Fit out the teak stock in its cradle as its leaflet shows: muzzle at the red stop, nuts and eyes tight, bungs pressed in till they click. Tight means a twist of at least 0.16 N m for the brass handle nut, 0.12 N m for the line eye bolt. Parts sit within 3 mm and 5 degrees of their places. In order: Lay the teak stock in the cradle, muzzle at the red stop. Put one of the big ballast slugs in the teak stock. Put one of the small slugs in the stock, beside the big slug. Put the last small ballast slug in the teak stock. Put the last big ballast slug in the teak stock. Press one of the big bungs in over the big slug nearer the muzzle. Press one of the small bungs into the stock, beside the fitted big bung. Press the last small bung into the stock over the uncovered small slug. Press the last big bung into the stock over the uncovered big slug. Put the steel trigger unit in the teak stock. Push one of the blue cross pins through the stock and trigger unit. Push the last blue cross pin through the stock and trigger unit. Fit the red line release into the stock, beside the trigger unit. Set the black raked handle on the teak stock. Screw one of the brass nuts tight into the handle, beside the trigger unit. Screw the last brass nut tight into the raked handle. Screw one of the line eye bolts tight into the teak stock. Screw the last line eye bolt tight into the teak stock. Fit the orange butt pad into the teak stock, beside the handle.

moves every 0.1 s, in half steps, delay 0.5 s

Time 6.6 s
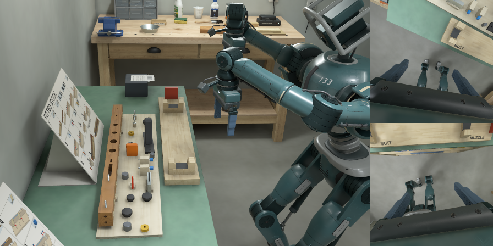C527 R549642641500600500474500597110e562621706 L535655545501600500474500597110e594620502

hold
B503498499
B511493495
B522486489
B533479484
B541473480
B547469477
B550466475
B552465475
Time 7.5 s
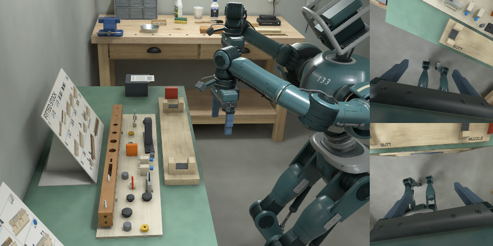C527 R545642644500600500476500597110e558621709 L530655548500600500475500597110e587620505

B550466476
B547469477
B541473480
B533479484
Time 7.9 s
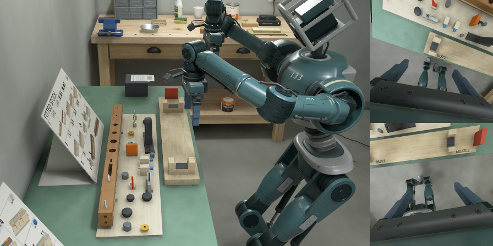C527 R528642657500600500482500598110e547621719 L506655562501600500481500598110e566620513

B523485488
B513491493
hold
hold
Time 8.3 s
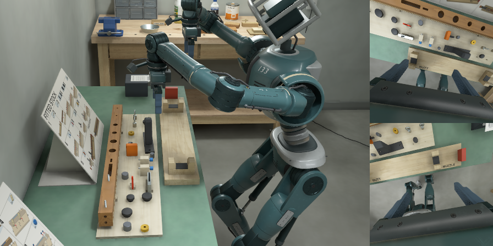C527 R504642676500600500490500599110e528621739 L476655583501600500489500599110e527620532

hold
hold
hold
hold
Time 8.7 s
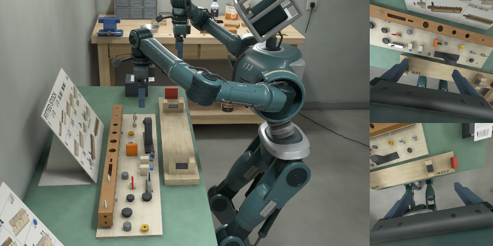C527 R498642682500600500492500600110e523621744 L468655590501600500491501600110e518620538

hold
E505506
E518522
E532540
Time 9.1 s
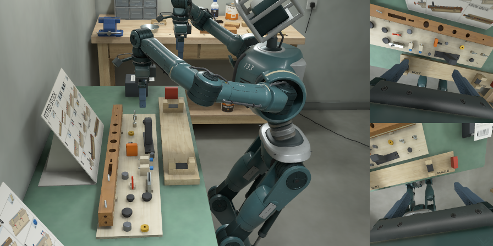C527 R499642682500600500492500600110e523621744 L468655590501600500491500600110e518620537

E536546
E526533
hold
hold
hold
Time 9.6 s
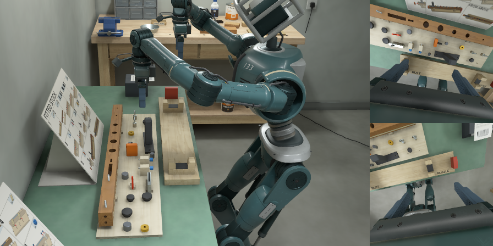C527 R499642682500600500492500600110e523621744 L468655590501600500491500600110e518620537

hold
hold
hold
R498498522498502502500 L490512497500484500460e504490500
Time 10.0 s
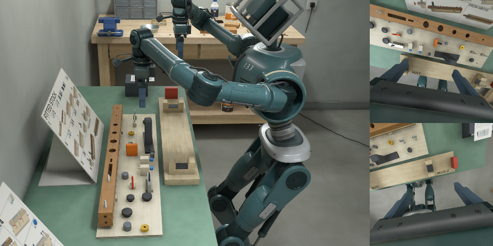C527 R499642682500600500492500600110e523621744 L468655590501600500491500600110e518620537

R494496550494504505500e543504538 L481526492500466500460e504490502
R490496575491508509500e572504554 L471538490500450500463e496504504
R488496591489510511500e582516557 L463546487500438500500
R488496597489510511500e578530551 L461552487502434500500
R488498595489508509500 L459552487502434502500
R492502576491506507500 L459550485500434502500
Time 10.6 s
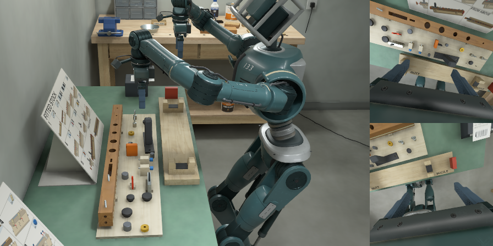C527 R498642687498600498493502600110e528622748 L466658589501600500479500598096e518618538

R494506554495506508500 L461550485500432500500
R496506528 L461550485500432500500
L459550485500434502500
R500500500 L461550485500434502500
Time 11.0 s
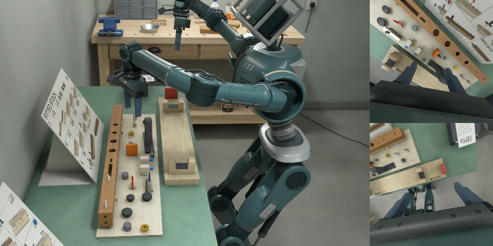C527 R496641707490599489500511599110e544628759 L458669586500600500436500576068e516623539

L461548485500436500500
L467540489500446500500
L477530492500460502500
L488516495500478502500
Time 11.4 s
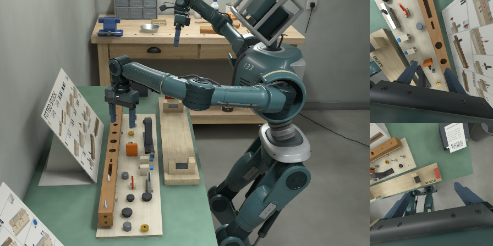C527 R495642715486598487502513599110e549631761 L450678583501600500409501540068e514626542

hold
hold
hold
hold
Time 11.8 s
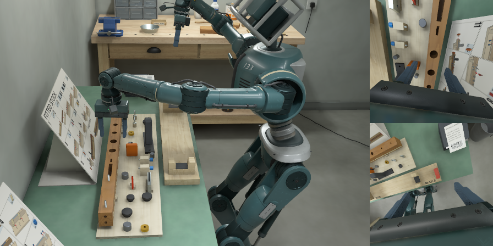C527 R495642715486598488502513599110e549631761 L442689580500600500400500494068e510632548

L500520500500498500500
L502538502
L502546500
L500544500
L500542500
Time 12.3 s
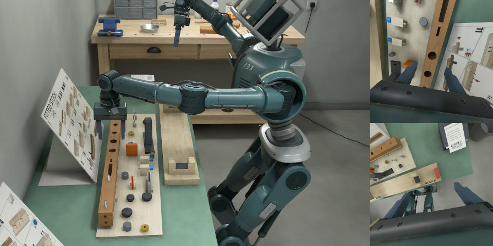C527 R495642715486598488502513599110e549631761 L442690580500600500400500491068e510633548

L500540500
L500534500
L498524500
hold
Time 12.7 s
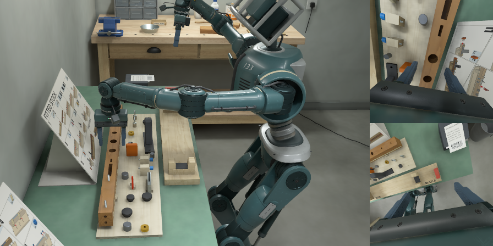C527 R495642715486598488502513599110e549631761 L442699580500600500400500490068e510637548

L500502500
L500500500500500500460
L500500500500500500460
L500500500500500500460
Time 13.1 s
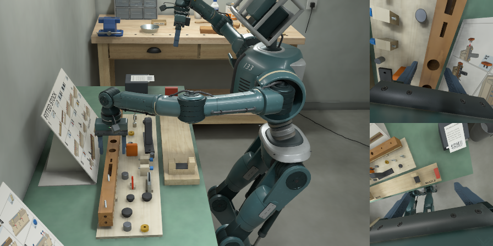C527 R495642715486598488502513599110e549631761 L442705580500600500400500490068e510640548

L500500500500500500460
L500500500500500500460
L500500500500500500490
L500500500500500502490
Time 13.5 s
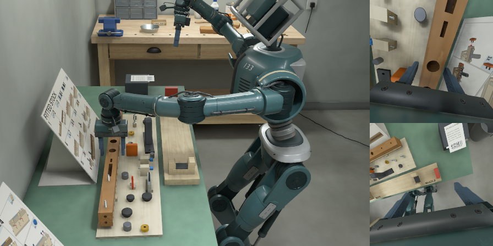C527 R495642715486598488502513599110e549631761 L442706580500600500400500490054e509641548

L500500500500500502490
hold
hold
hold
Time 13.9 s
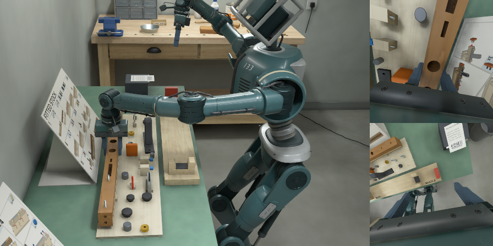C527 R495642715486598488502513599110e549631761 L442706580501600500400501491040e509641549

hold
L500486500
L500470500
L502444504
L511426509
L523418518
L534422525
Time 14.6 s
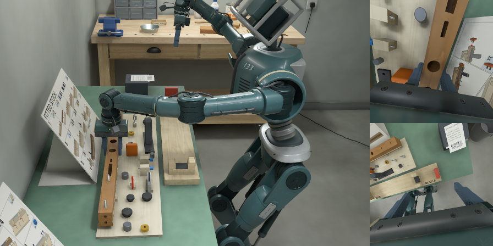C527 R495642715486598488502513599110e549631761 L442706580500600500400500491040e510641548

L547434534
L555446539
L559456543
L562464545
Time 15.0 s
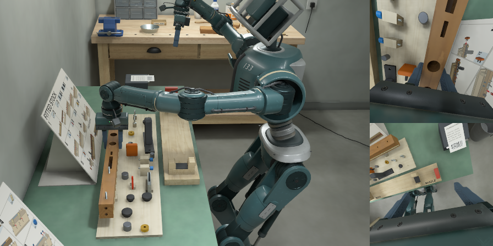C527 R495642715487598488502513599110e549631761 L443697581500600499400500491040e510636547

L566472548
L566478550
L568484550502502498500
L568490550
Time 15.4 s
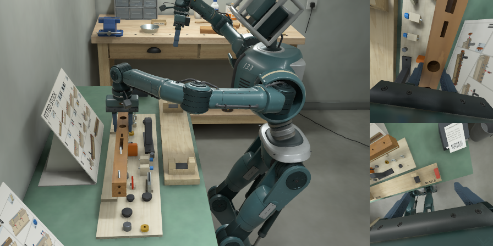C527 R495642715487598488502513599110e549631761 L454683589499600499401499490040e514628542

L566494550
L566498550
L568504550
L568510550e492492521
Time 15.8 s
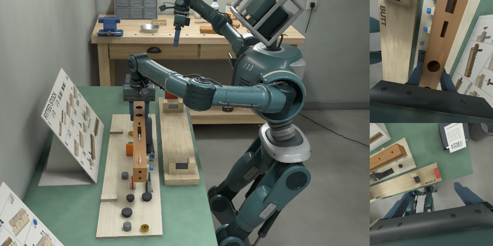C527 R495642715487598488502513599110e549631761 L468678599499600499401499490040e515625540

L564516547e490496525
L559522543e490500523
L546530532e490508521
L530530521e491514517
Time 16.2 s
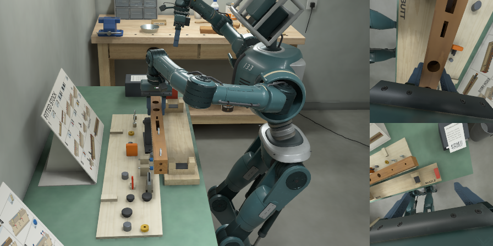C527 R495642715487598488502513599110e549631761 L481678609500600500401500490040e515624541

L513516509e495508510
L504502502e500498504
hold
hold
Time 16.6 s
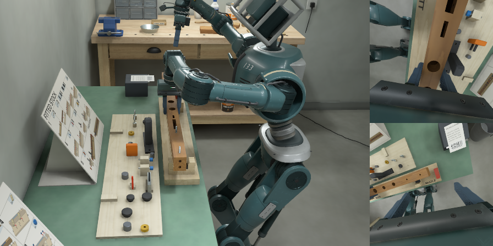C527 R495642715487598488502513599110e549631761 L496683620500600500400500490040e512624547

hold
L498506502
L498518502
L500524500500502498500
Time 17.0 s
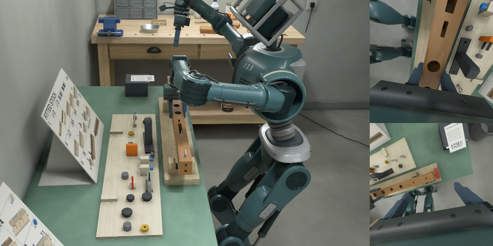C527 R495642715487598488502513599110e549631761 L499687622500600500400500491040e512625548

L500524500
L500524500
L500522500
L500514502
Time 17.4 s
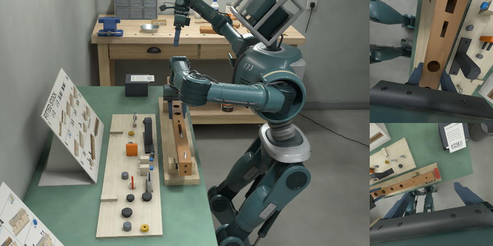C527 R495642715486598488502513599110e549631761 L499689622500600500400500491040e512625548

L502506500
L502502500
L500500500
hold
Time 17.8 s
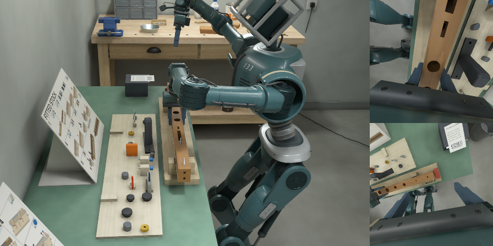C527 R495642715486598488502513599110e549631761 L499696622501600500400501491040e511629548

hold
L500496500
hold
L500494500
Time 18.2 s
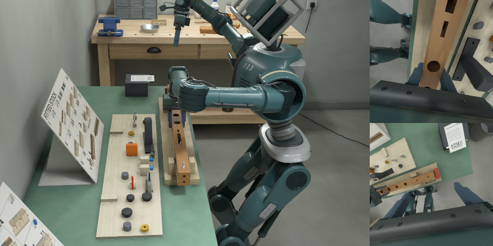C527 R495642715486598488502513599110e549631761 L499698622501600500400501492040e510631548

L500500500500500500520
hold
hold
hold
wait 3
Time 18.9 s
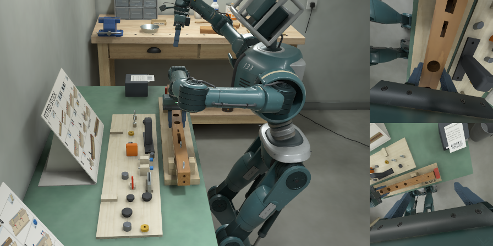C527 R495642715487598488502513599110e549631761 L499698622501600501400501492045e510631548

hold
L502500500
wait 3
L500490500
L500478500
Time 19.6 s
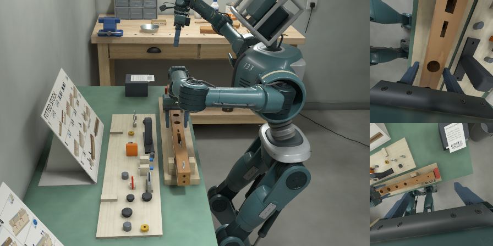C527 R495642715486598488502513599110e549631761 L499698622501600500400501492060e510631548

L500466500
L498460498500498500484
L491460485500492500500
L481468466500486500500
L461482441500474500500
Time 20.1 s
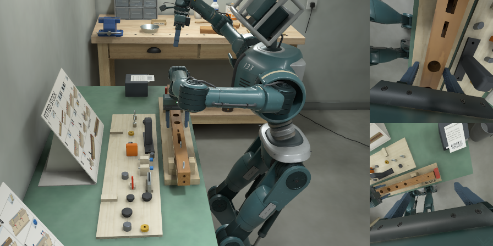C527 R495642715486598488502513599110e549631761 L499696622501600500400501492060e511630548

L448496421500464500500
L443510411500460500500e529504444
L443516411500460500500
L441520411500460500500
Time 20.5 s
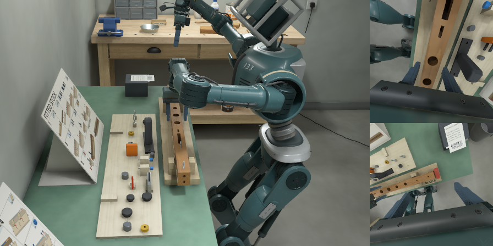C527 R495642715486598488502513599110e549631761 L498688620501600500401501488046e513626545

L441524411500460500500
L443528413498460502500
L443528413498460502500
L443530413500460500500
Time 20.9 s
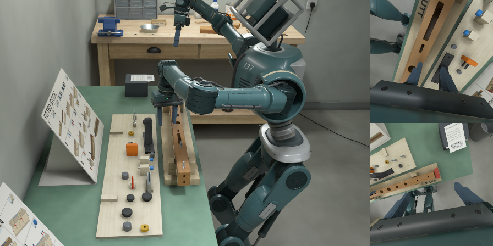C527 R495642715486598488502513599110e549631761 L486688602501600501408501462044e519627533

L443532413500460500500
L445536415500462502500
L446536419500464502500
L457534434500470500500
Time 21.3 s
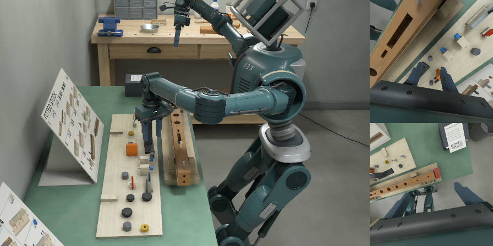C527 R495642715486598488502513599110e549631761 L474694583500600500424500436044e523631526

L470530453500478500500
L484518475498488502500
hold
hold
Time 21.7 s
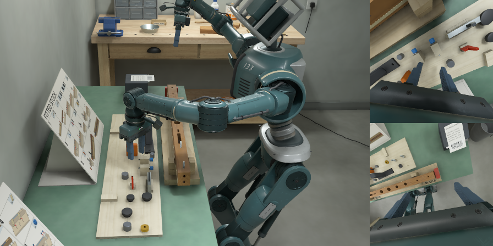C527 R495642715486598488502513599110e549631761 L463700566500600500443501418044e524635524

hold
hold
L500510502e502496500
L502520502
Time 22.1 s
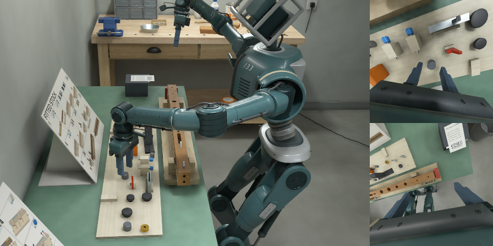C527 R495642715486598488502513599110e549631761 L456707555500600500459500409044e523639524

L502522502
L500520502
L500510500
hold
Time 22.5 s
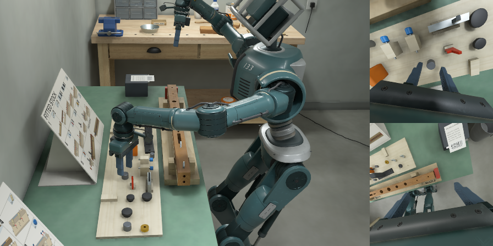C527 R495642715486598488502513599110e549631761 L456707555500600500458500409044e523638524

hold
L500500500500500500460
L500500500500500500460
L500500500500500500460
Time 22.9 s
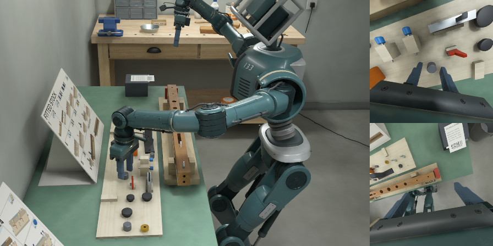C527 R495642715486598488502513599110e549631761 L456711556500600500458500409044e523640525

hold
hold
hold
hold
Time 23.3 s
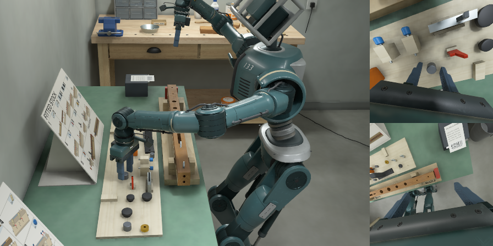C527 R495642715486598488502513599110e549631761 L456711555500600500458500409036e523640524

hold
L500486500
L502472504500502500500
L508458519500508500500
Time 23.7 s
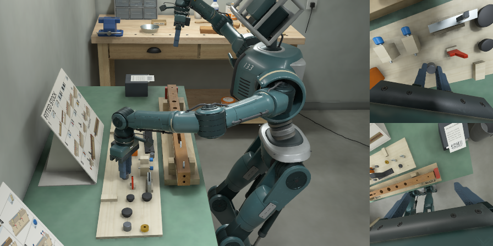C527 R495642715486598488502513599110e549631761 L456711555500600500458500409022e523640524

L519454536500514500500
L533454559500522500500
L542458576500530500500
L547462584500534500500
L549468588500534498500
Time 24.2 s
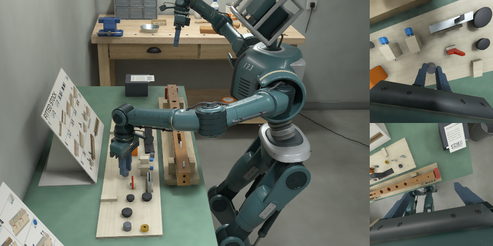C527 R495642715486598488502513599110e549631761 L457706557500600500456500410022e523637524

L547470588500534498500
L547472588500534500500e481476531
L549476588500534500500
L549476590500534498500
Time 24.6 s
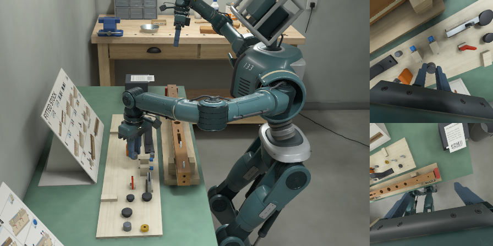C527 R495642715486598488502513599110e549631761 L466697572499600500438499421022e523633525

L549478590500534498500
L549480588500534500500
L549482588500536500500
L549482590500536500500
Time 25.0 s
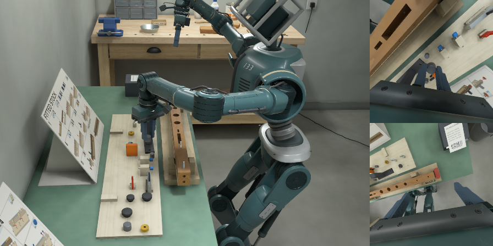C527 R495642715487598488502513599110e549631761 L476691592499600500420499440022e520628531

L549486590500534500500
L547488588502532500500
L536496569502526500500
L526502546500520498500
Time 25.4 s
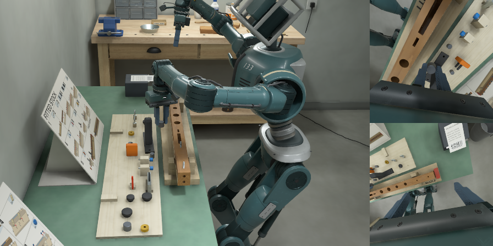C527 R495642715486598488502513599110e549631761 L487686612500600500407500464022e514625542

L514504523e496496522
L503502508500502500500
hold
hold
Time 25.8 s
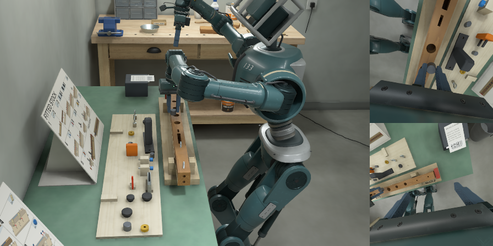C527 R495642715486598488502513599110e549631761 L497684630499600500401499487022e509624556

hold
hold
hold
L498508498502500500500
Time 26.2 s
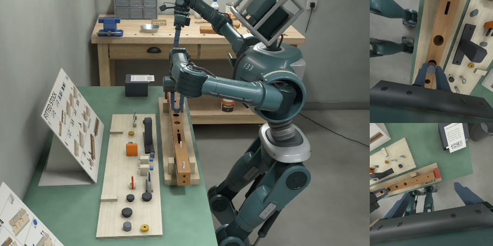C527 R495642715486598488502513599110e549631761 L498684633500600500400500491022e509623559

L496516498
L496514498
L498508500
L500508500
L500510500
hold
L500502500
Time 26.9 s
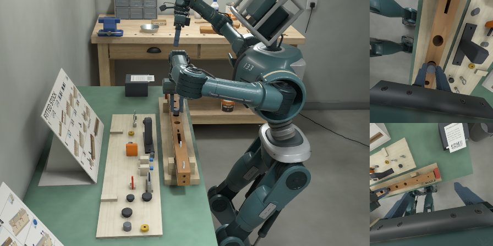C527 R495642715486598488502513599110e549631761 L498686633500600501400500491022e509624558

hold
hold
L500508500
L500514500
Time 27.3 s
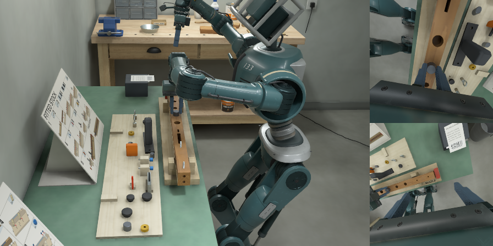C527 R495642715486598488502513599110e549631761 L498688633500600501400500491022e509626558

L500510500
hold
hold
L500500500500500500515
L500500500500500500511
